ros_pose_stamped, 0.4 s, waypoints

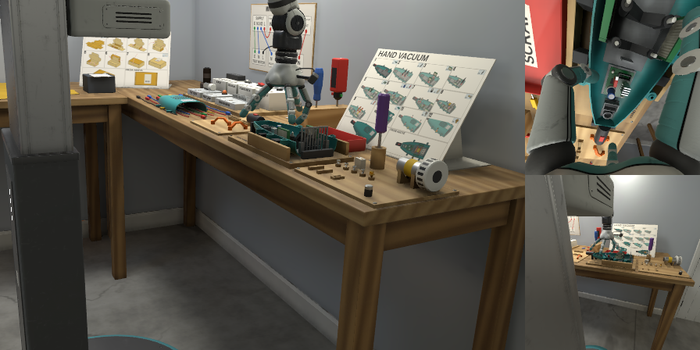R 526 34 928, -3 -1 -100, -80 60 2, 158, tips 0 -44 145, 113 -37 128, 69 95 129, -69 95 129, -115 -38 126. Base. Camera -221 -1229 1179, 46 84 -27, 88 -47 4
pose: {position: {x: 0.5264, y: 0.0335, z: 0.9283}, orientation: {x: 0.450, y: -0.893, z: -0.002, w: 0.015}}
gripper: {position: 0.1581}
thumb: {thumb_x: 0.0000, thumb_y: -0.0443, thumb_z: 0.1447}
index: {index_x: 0.1128, index_y: -0.0366, index_z: 0.1285}
middle: {middle_x: 0.0690, middle_y: 0.0951, middle_z: 0.1291}
ring: {ring_x: -0.0693, ring_y: 0.0952, ring_z: 0.1292}
little: {little_x: -0.1152, little_y: -0.0376, little_z: 0.1264}
base: {forward: 0.0000, left: 0.0000, turn_left: 0.000}

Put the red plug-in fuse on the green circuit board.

pose: {position: {x: 0.5247, y: 0.0174, z: 0.9317}, orientation: {x: 0.608, y: -0.794, z: 0.001, w: 0.002}}
thumb: {thumb_x: 0.0000, thumb_y: -0.0443, thumb_z: 0.1446}
index: {index_x: 0.1122, index_y: -0.0364, index_z: 0.1287}
middle: {middle_x: 0.0690, middle_y: 0.0952, middle_z: 0.1290}
ring: {ring_x: -0.0689, ring_y: 0.0944, ring_z: 0.1295}
little: {little_x: -0.1152, little_y: -0.0377, little_z: 0.1263}
base: {forward: -0.0001, left: -0.0001, turn_left: 0.000}
